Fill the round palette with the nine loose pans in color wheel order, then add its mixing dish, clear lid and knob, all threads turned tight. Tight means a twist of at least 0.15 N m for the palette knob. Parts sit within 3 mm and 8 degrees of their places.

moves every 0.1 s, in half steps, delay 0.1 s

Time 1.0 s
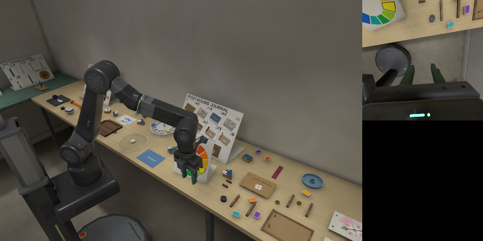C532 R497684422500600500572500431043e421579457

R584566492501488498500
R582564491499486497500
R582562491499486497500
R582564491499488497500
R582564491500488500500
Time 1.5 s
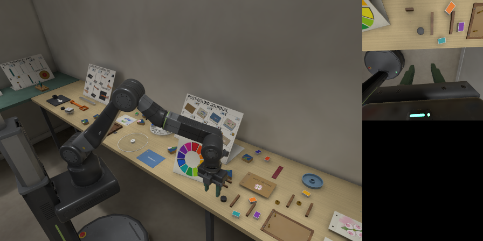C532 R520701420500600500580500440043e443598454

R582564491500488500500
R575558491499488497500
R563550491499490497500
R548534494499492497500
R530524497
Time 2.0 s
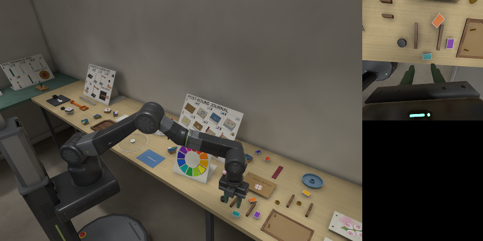C532 R540717417499600500586501448043e459622451

R514510499
R503502499500498500500
hold
hold
hold
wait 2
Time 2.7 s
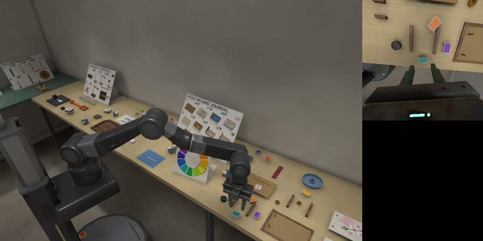C532 R543720417500600500587500450043e462629451

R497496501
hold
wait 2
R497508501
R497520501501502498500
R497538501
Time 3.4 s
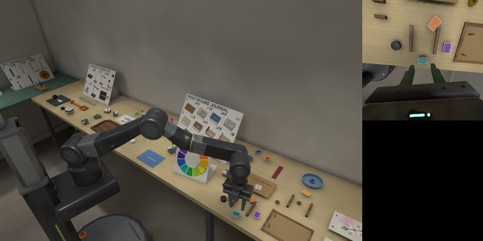C532 R543721417500600500587500450043e463629451

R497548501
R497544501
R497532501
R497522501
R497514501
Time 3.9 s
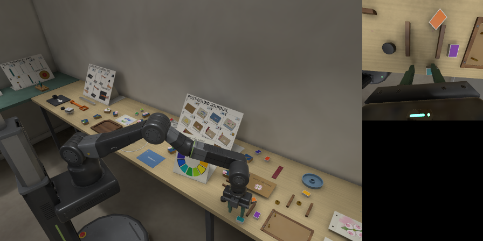C532 R543732417500600500586500449043e464635450

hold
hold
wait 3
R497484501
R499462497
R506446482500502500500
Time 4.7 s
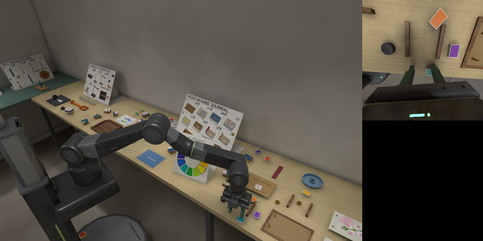C532 R543731417500600500586500449043e465635450

R510452468500504500500
R511476467500504500500
R510498476
R504502489
hold
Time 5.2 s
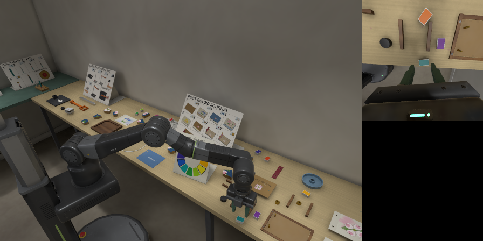C532 R546723411500600500585500447043e465637447

hold
R497498501
hold
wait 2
R497516501
R498534499
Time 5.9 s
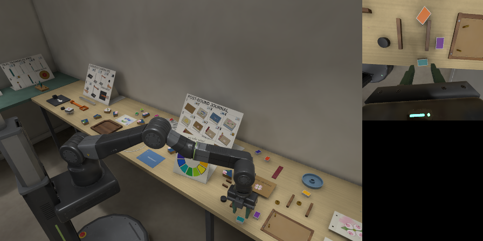C532 R546723410500600500585500447043e465638447

R498540499
R498532499500500500500
R497520501
R497512501
R497506501
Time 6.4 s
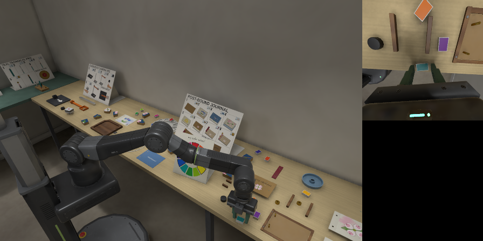C532 R547732410500600500585500447043e466643446

hold
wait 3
R497496501500500500460
R497496501500500500460
R497498501500500500460
R497498501500500500461
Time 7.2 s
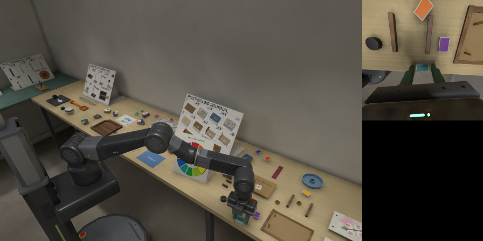C532 R547733410500600500585500447039e466644446

hold
hold
R497486501
R495464501500502500500
R477446514500510500500
R448442536500522500500
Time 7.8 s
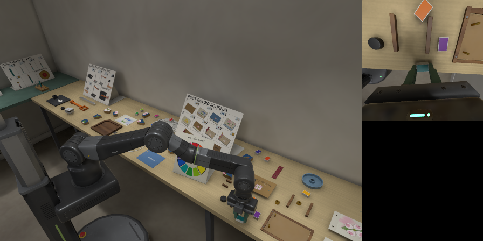C532 R546730410500600500585500447031e466642447

R424452557500530500500
R412472566500530500500
R408490568500530500500
R406496567502532501500
R406498567502532501500
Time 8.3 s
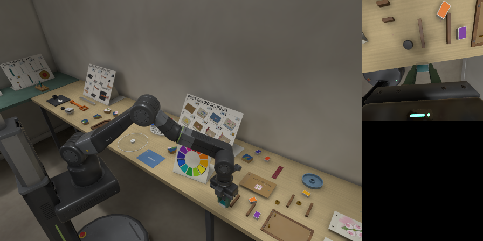C532 R528721424501600500569499428031e454613455

R406498567500530500500
R407498570499530502500
R409498571501530503500
R412498573502530501500
R414498574500530500500
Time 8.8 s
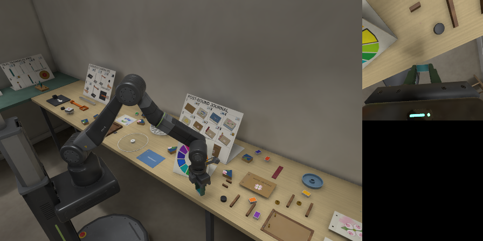C532 R503721442500600500546500411031e442595464

R414498577500532500500
R417498581502532501500
R420498583502530501500
R425498586502530501500
R428498590500530500500
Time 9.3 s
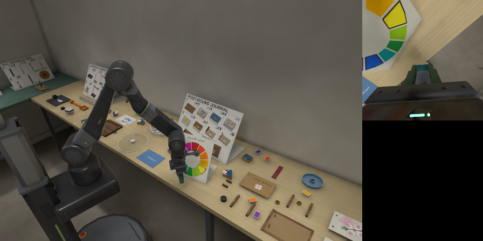C532 R481721463500600500518500402031e431585476

R430498591500530500500
R433498593502532501500
R438498596502532501500
R442500598502530501500
R446500603502530501500
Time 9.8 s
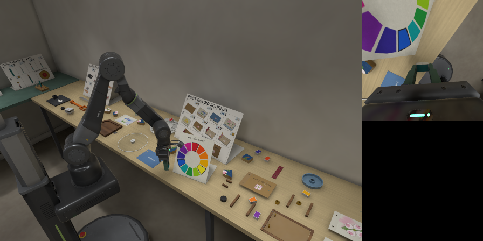C532 R463721488500600500489500401031e420580490

R452498604501532498500
R454498605500532500500
R458498605502530501500
R463500608502530501500
R468500609502530501500
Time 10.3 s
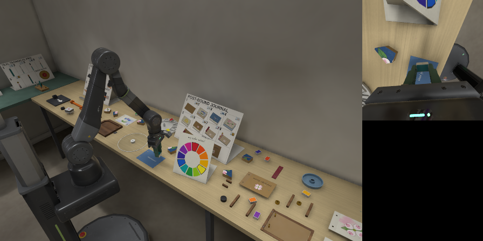C532 R450721515500600499462499408031e410579506

R471500611502530501500
R475498613503532499500
R477498612503532499500
R480498612502530501500
R482500613502530501500
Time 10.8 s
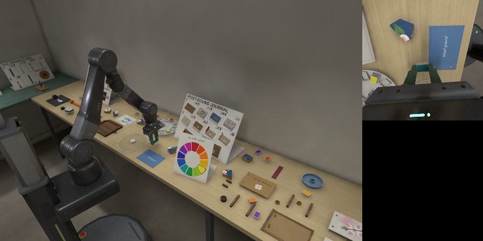C532 R443721545500600500437500422031e403582520

R483500614500532500500
R484498612500532500500
R484498612502530501500
R484500609503530499500
R483502602503528499500
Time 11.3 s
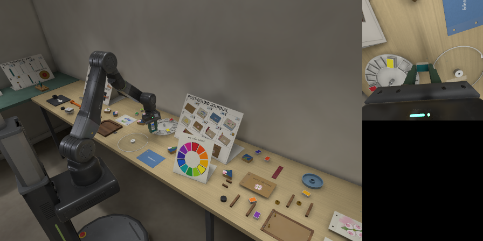C532 R438721575500600499417499444031e398589534

R485506587502524501500
R490510564500518500500
R495512539500512500500
R499508518503508499500
R499502506
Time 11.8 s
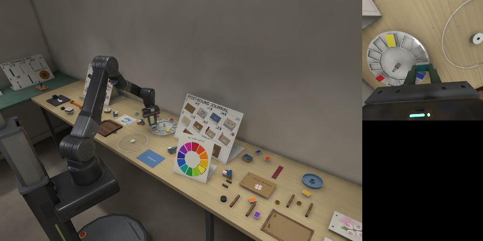C532 R435723596500600499408500461031e396598545

R498500499
hold
hold
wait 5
R500498496
hold
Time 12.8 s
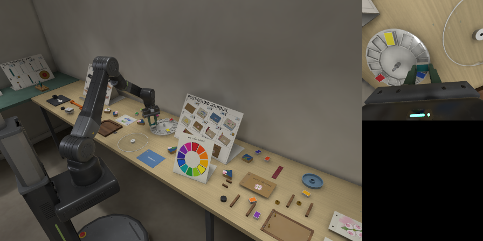C532 R435724597500600500407500462031e396598545

R502498497
hold
hold
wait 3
R499514497500498500500
R497528498
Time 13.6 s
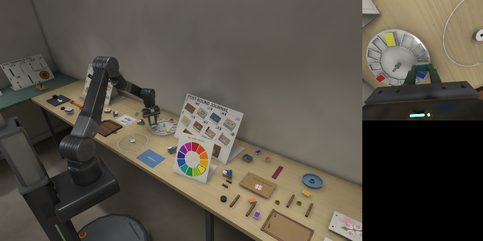C532 R435724596500600500407500462031e396598545

R498528499500498500500
R498518499
R499512497
R499508497
R499504497
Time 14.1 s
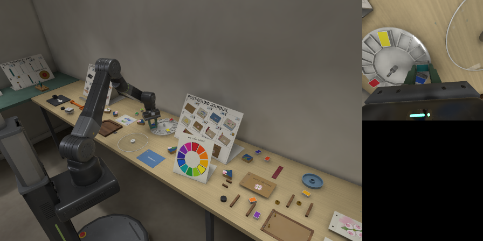C532 R435730596500600500408500461031e397601548

hold
hold
R499498497
hold
hold
hold
R499498497500500500512
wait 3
R500492500
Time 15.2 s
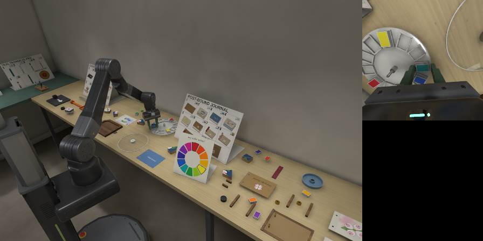C532 R435730596500600500408500461043e397602548

R498474503
R490462520502502501500
R475466553503504502500
R462478582503504502500
R459488596503506502500
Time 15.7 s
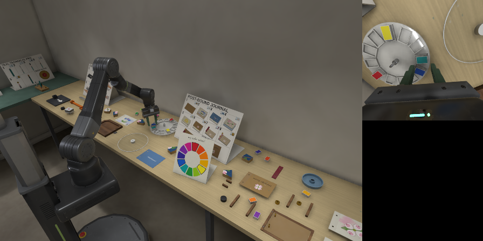C532 R432724602499600501407500462043e394600548

R459494596506506501500
R457498595506506501500
R457498595506506501500
R457498595506506501500
R459498596508506502500
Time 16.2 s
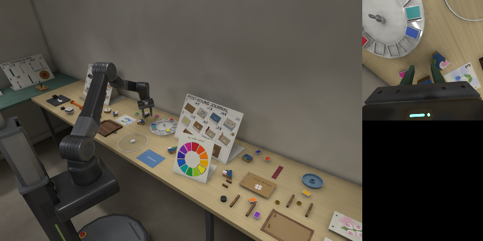C532 R421723628498600505405500468043e387610558

R459498596508506502500
R459498596506506501500
R457498595506506501500
R460500590506506501500
R466500577506504501500
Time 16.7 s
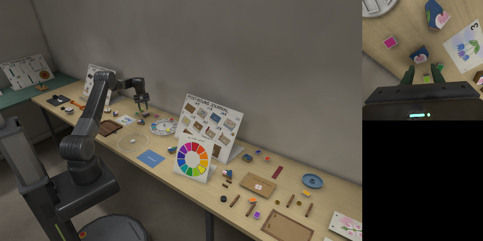C532 R410723655497599510404500473043e381627569

R473502561
R483502541503502502500
R489502522
R496498507
hold
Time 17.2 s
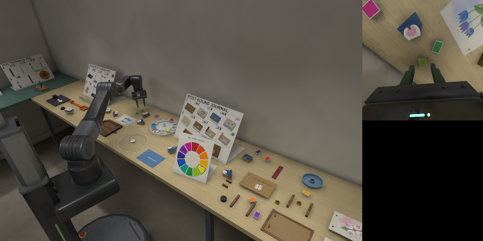C532 R403724669496599513403499476043e378645575

R501498498
hold
hold
hold
R498502499501488498491
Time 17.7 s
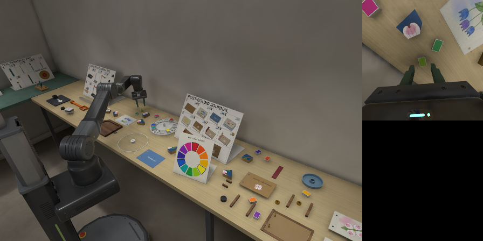C532 R403724670496599513403500476043e378645576

R497510501501478498500
R498518499500482500500
R501524498
R501528498
R499528497
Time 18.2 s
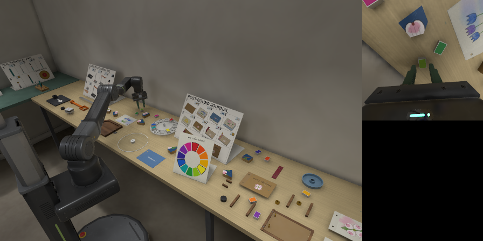C532 R403728670495599513406500465034e378649576

R499522497
R499512497
hold
hold
hold
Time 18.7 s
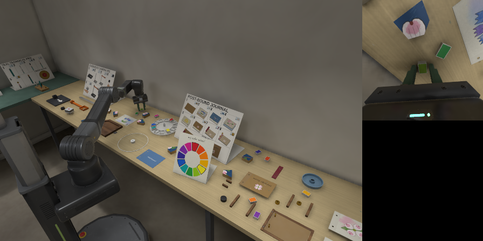C532 R403733671495599513406500465034e378652577

R499498497500500500466
hold
hold
hold
hold
hold
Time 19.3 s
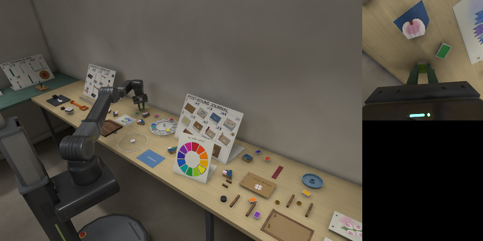C532 R403733671495599513406500465021e378652577

R500486496
R500464496
R506446478500504500500
R513444447500510500500
R520452416500514500500
R523470399500514500500
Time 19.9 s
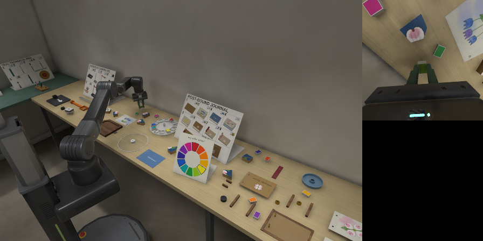C532 R404725666496599513405500468021e379639574

R526488394500514500500
R529496394500514500500
R533498394498514499500
R536498396498514499500
R542498399500516500500
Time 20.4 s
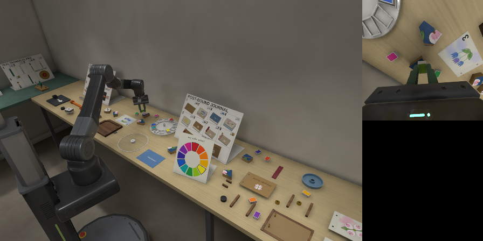C532 R412721639498599514402500481021e383611560

R548498400500516500500
R553498404497514501500
R556498406497514501500
R562498409500514500500
R566496413500514500500
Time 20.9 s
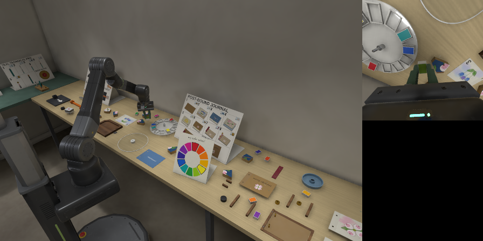C532 R425721613499599514400500495021e390599548

R569498415500514500500
R571502417498516499500
R568506422498514499500
R558508434500512500500
R543512451501510498500
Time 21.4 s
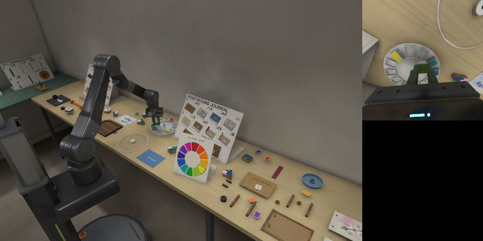C532 R444722591501599514400500508021e401594539

R526516469
R512514484498504499500
hold
R498500499500500500500
R498498499
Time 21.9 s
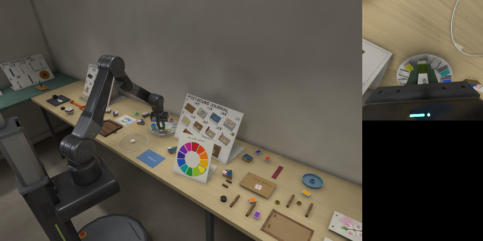C532 R450725584502599513401500514021e406595537

hold
hold
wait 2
R500510500
R499520502
R499522502
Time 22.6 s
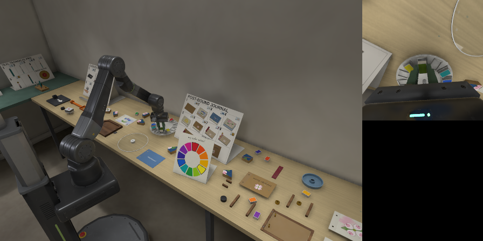C532 R450727584502599513401500513021e406595537

R500516500
R501510498
R499508497
hold
hold
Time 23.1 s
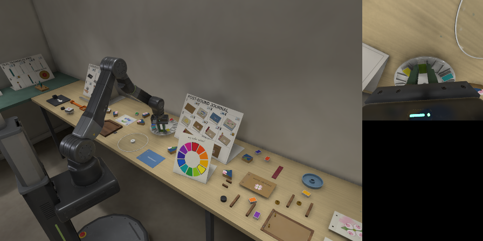C532 R450731585502599514401500513021e407598540

hold
R499500497500502500510
R499500497500502500506
hold
hold
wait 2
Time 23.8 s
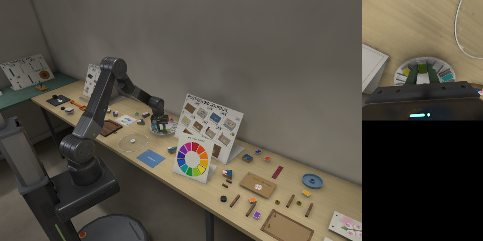C532 R450731585502599513401500514027e407598540

R500496500
R500482500
R498468499
R499474497
hold
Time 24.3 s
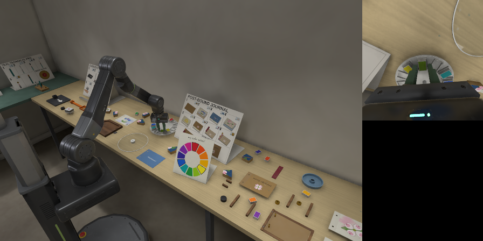C532 R450727585502599514401500514027e406597538

hold
hold
R485488510500488500516
R466478522500476500500
R443478541497464501500
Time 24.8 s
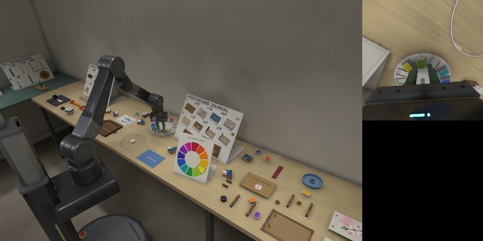C532 R448725586501599513400500508027e405596538

R426486554496456500500
R417494560496450500500
R416496562496448500500
R419498566496450500500
R423500570497450498500
